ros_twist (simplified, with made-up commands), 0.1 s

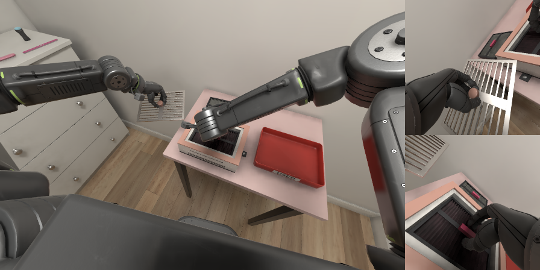R 446 43 871, 0 0 -100, 98 -18 0, 28, tips 13 19 105, 20 59 106, 5 60 105, -9 34 56, -18 33 50. L 513 284 916, 0 0 -100, -90 43 0, 10, tips 14 -31 103, 23 -55 105, 4 -51 105, -8 -36 47, -18 -35 43. Base. Camera 124 18 1326, 56 13 -82, 22 -98 0

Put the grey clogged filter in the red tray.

right_twist: {linear: {x: 0.011, y: -0.006, z: -0.050}, angular: {x: 0.08, y: 0.03, z: 0.09}}
right_gripper: {position: 0.018}
right_thumb: {thumb_x: 0.000, thumb_y: 0.000, thumb_z: 0.000}
right_index: {index_x: 0.000, index_y: 0.000, index_z: 0.000}
right_middle: {middle_x: 0.000, middle_y: 0.000, middle_z: 0.000}
right_ring: {ring_x: 0.000, ring_y: 0.000, ring_z: 0.000}
right_little: {little_x: 0.000, little_y: 0.000, little_z: 0.000}
left_twist: {linear: {x: 0.000, y: 0.000, z: 0.000}, angular: {x: 0.00, y: 0.00, z: 0.00}}
left_gripper: {position: 0.000}
left_thumb: {thumb_x: 0.000, thumb_y: -0.010, thumb_z: -0.007}
left_index: {index_x: 0.000, index_y: 0.000, index_z: 0.000}
left_middle: {middle_x: 0.000, middle_y: 0.000, middle_z: 0.000}
left_ring: {ring_x: 0.000, ring_y: 0.000, ring_z: 0.000}
left_little: {little_x: 0.000, little_y: 0.000, little_z: 0.000}
cmd_vel: {linear: {x: 0.000, y: 0.000}, angular: {z: 0.00}}
